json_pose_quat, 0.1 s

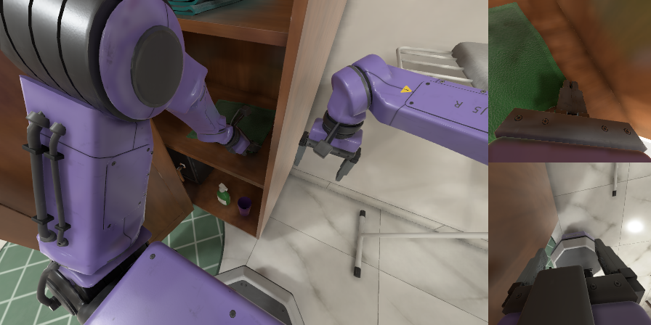R 457 0 672, 0 0 -100, 0 -100 0, 94. L 536 210 577, 60 -38 -70, -54 -84 -1, 3. Camera 119 36 1018, 57 30 -76, 47 -88 0
{"right": {"position": [0.457, 0.000, 0.672], "rotation": [0.000, 1.000, 0.000, 0.000], "gripper": 0.094}, "left": {"position": [0.536, 0.210, 0.577], "rotation": [0.107, 0.884, -0.263, 0.372], "gripper": 0.003}}

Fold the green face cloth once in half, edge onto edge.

{"left": {"position": [0.531, 0.208, 0.576], "rotation": [0.109, 0.884, -0.266, 0.369]}}
